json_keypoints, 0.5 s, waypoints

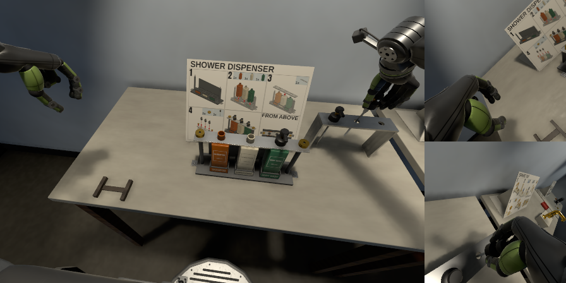R 597 -407 222, 0 -1 -100, 50 -87 1, 23, tips 15 28 124, 22 66 126, 3 66 126, -13 58 121, -28 61 110. L 398 379 309, 0 0 -100, -99 17 0, 33, tips 15 -23 125, 23 -71 125, 7 -71 125, -10 -40 66, -21 -39 59. Base. Head 7 50. Camera 99 10 571, 64 8 -77, 12 -99 0
{"right": {"points": [597.3, -405.6, 341.9, 586.3, -388.2, 221.7, 607.9, -425.6, 222.1], "thumb": [15.0, 27.9, 124.1], "index": [21.6, 66.2, 125.6], "middle": [3.5, 66.0, 125.9], "ring": [-12.6, 58.4, 121.2], "little": [-27.9, 60.7, 109.6]}, "left": {"points": [398.0, 379.7, 429.2, 372.3, 383.6, 309.1, 424.2, 374.5, 309.3], "thumb": [15.3, -23.3, 124.6], "index": [23.3, -70.5, 124.9], "middle": [6.6, -71.4, 125.0], "ring": [-9.9, -40.0, 66.0], "little": [-20.9, -39.4, 59.5]}, "base": [0.0, 0.0, 0.000], "head": [0.122, 0.873]}

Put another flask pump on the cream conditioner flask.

{"right": {"points": [599.0, -398.2, 452.4, 589.4, -387.9, 332.4, 608.0, -409.4, 332.4], "thumb": [16.3, 48.1, 118.1], "index": [20.5, 51.4, 120.8], "middle": [3.9, 56.3, 122.6], "ring": [-12.7, 58.3, 121.3]}, "left": {"points": [398.1, 380.1, 429.0, 371.9, 384.1, 308.9, 424.8, 374.9, 309.1], "thumb": [15.2, -23.4, 124.6], "ring": [-10.0, -39.9, 65.9], "little": [-21.3, -39.4, 58.9]}, "base": [-0.1, -0.1, 0.000]}
